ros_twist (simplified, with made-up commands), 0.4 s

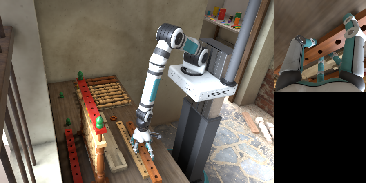R 453 182 61, -2 -1 -100, 100 -5 -2, 39, tips 0 -28 145, 90 -31 144, 14 23 145, -14 23 146, -91 -32 144. Base. Camera 891 992 1004, -36 -77 -52, -92 38 7

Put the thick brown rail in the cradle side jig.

twist: {linear: {x: 0.141, y: -0.177, z: 0.016}, angular: {x: 0.01, y: 0.02, z: 0.01}}
gripper: {position: 0.024}
thumb: {thumb_x: 0.000, thumb_y: -0.003, thumb_z: 0.000}
index: {index_x: 0.000, index_y: 0.000, index_z: 0.000}
middle: {middle_x: 0.003, middle_y: -0.003, middle_z: 0.002}
ring: {ring_x: -0.003, ring_y: 0.000, ring_z: 0.003}
little: {little_x: 0.001, little_y: 0.002, little_z: -0.001}
cmd_vel: {linear: {x: 0.000, y: 0.000}, angular: {z: 0.000}}
